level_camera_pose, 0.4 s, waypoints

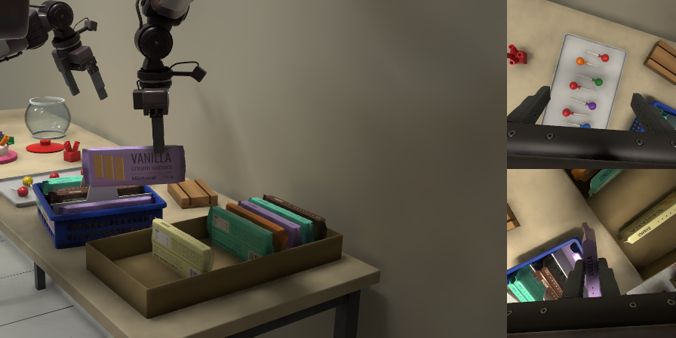R -177 354 1345, 5 100 0, 9 0 -100, 18. L -409 323 1731, 29 93 24, 74 -6 -67, 110. Base. Camera 564, 1 28 96, 100 -4 0
R456588586505600500509500400018 L398581683529593524574494433110 B500500500

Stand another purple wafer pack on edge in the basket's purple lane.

R441588598506600504545500410015
